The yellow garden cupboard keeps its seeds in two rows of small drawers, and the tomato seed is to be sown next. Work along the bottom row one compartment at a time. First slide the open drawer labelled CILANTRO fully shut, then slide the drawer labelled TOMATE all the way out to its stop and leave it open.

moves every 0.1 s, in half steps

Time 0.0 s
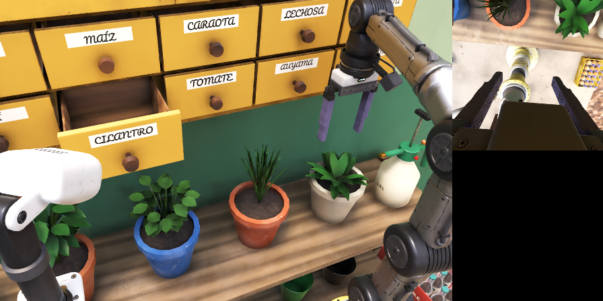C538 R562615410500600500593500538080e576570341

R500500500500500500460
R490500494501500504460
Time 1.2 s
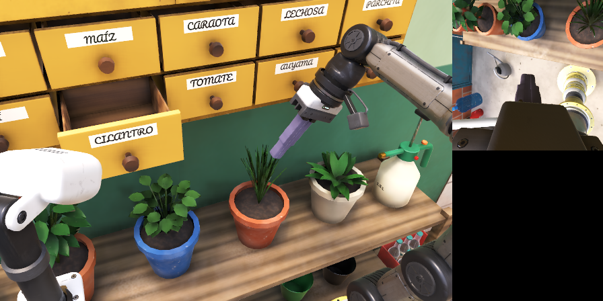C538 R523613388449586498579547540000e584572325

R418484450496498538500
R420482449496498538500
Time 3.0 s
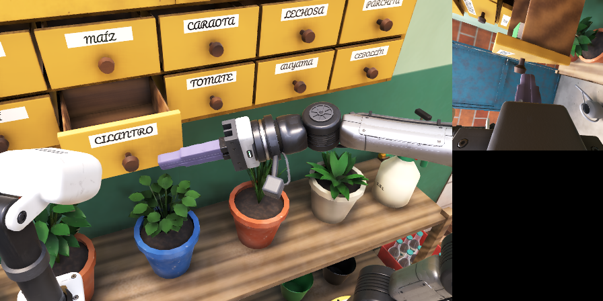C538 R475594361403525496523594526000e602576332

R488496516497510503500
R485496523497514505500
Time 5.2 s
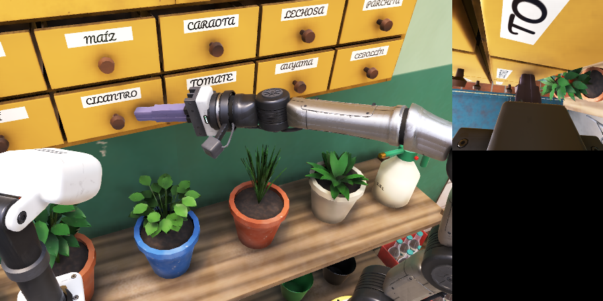C538 R461594394405520523523597510000e582573341

hold
hold
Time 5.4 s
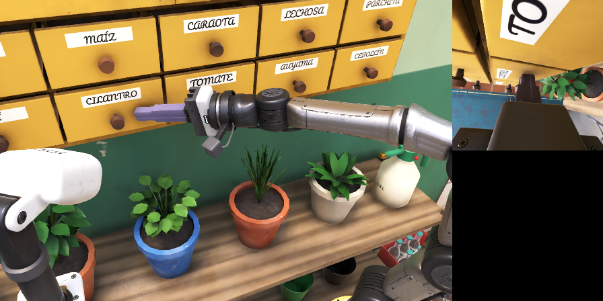C538 R461594394405520523523597510000e582573341

R510500491499500502540
R525500477497498503540
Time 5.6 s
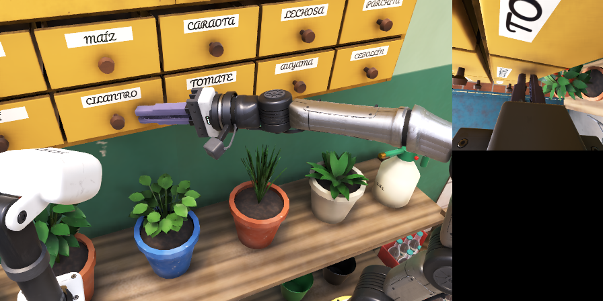C538 R462594393404519522522597510013e582573340

R553498473495498505540
R581496484494502510534
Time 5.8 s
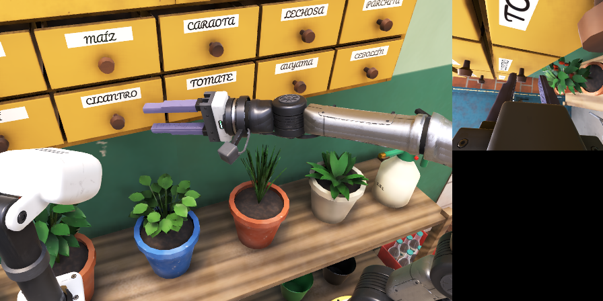C538 R467593391404518521520598509035e587574337

R596496501493508512500
R597500515495514512500
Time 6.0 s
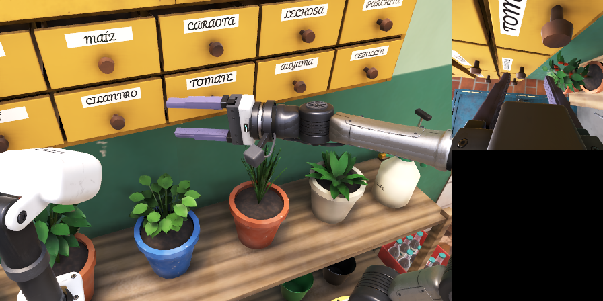C538 R480593391404513525514599505055e594577330

R596500524497518511500e528520426
R591500531497518513500
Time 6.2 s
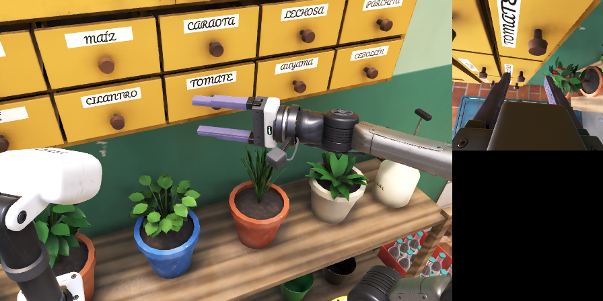C538 R490593394405509531510599503055e597579322

R581500538498520515500
R565502540496518516500
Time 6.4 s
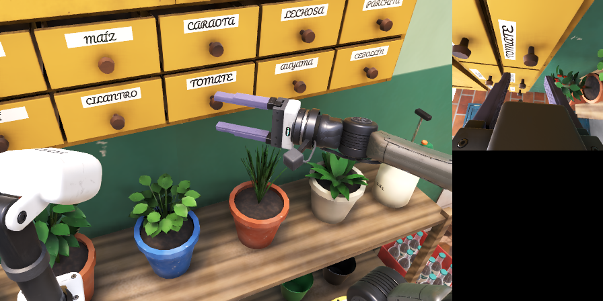C538 R499593398408503538504600502055e596582314

R525502539495508512500
R487500535496498509500
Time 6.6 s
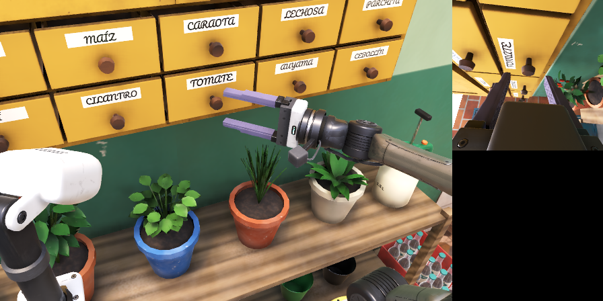C538 R500593402408500539500600500055e593582313

R468500527498494507500
R467500517497494503500
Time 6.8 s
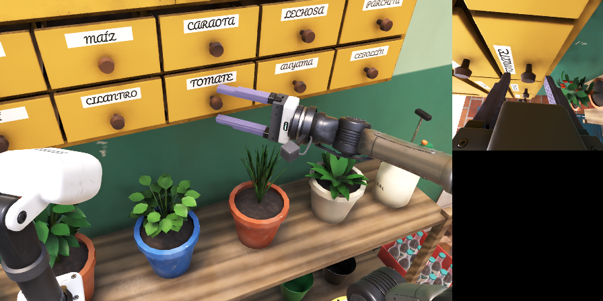C538 R496593405407498537498600499055e590580318

R474500509499494502500
R483500505
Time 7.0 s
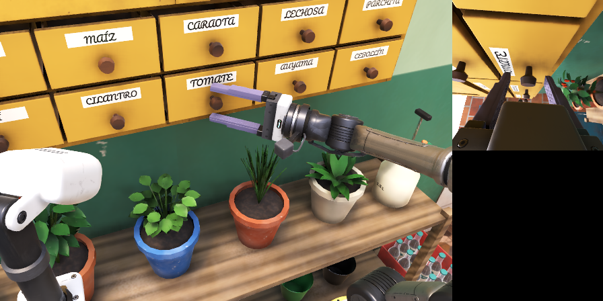C538 R494593405406498535497600498055e589579321

R490500503
hold
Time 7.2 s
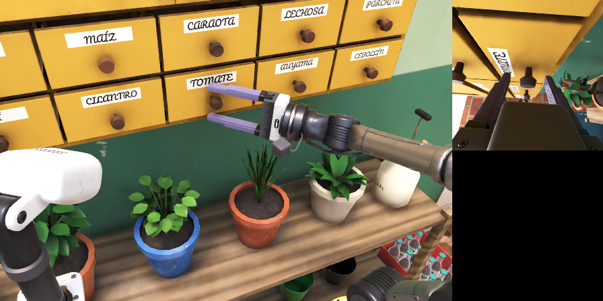C538 R493593405406498535497600498055e589579322

hold
hold
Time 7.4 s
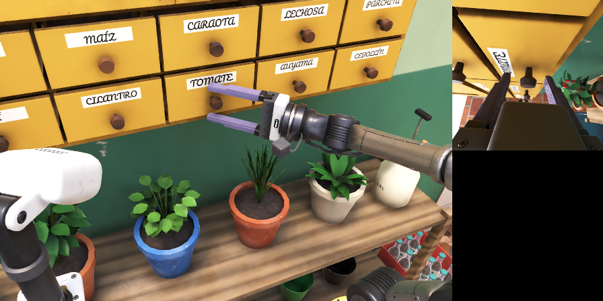C538 R493593406406498535497600498055e589579323

R503500503500500500486
R504502505500500500460
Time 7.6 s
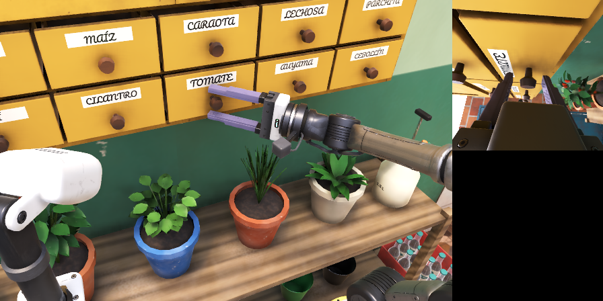C538 R493593406406498535497600498039e588579322

R504502505500500500460
R501500502500500500468
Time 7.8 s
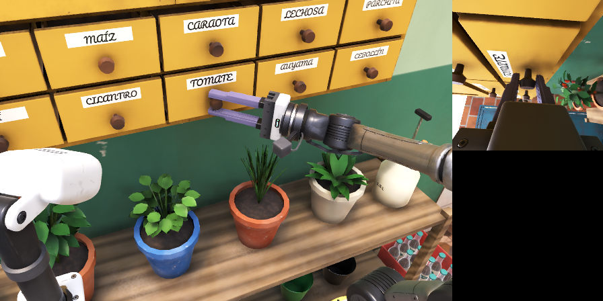C538 R493593406406498535497600498025e588579323

R501500502
hold
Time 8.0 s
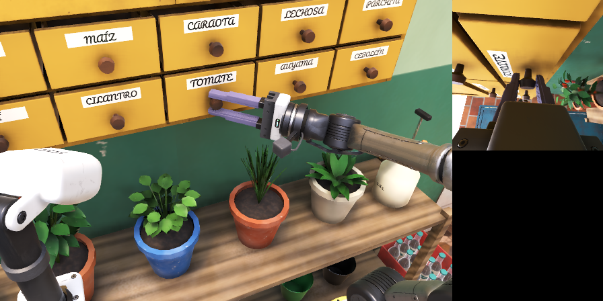C538 R493593406406498535497600498025e588579323

R503500495
R507500488
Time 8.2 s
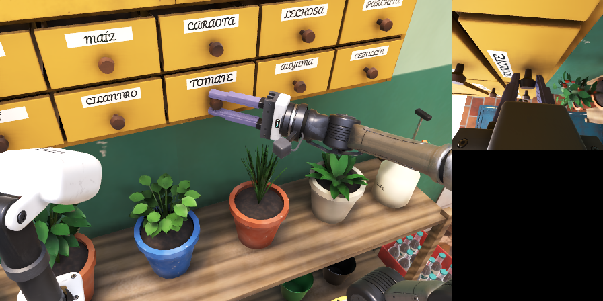C538 R493593406406498535497600498025e588579323

R513500474
R517500462
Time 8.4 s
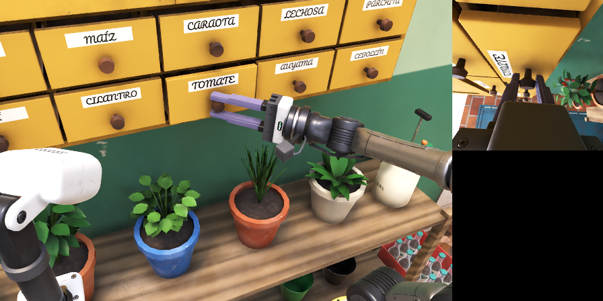C538 R495593403406498535497600498025e590580320

R520500453
R523500448
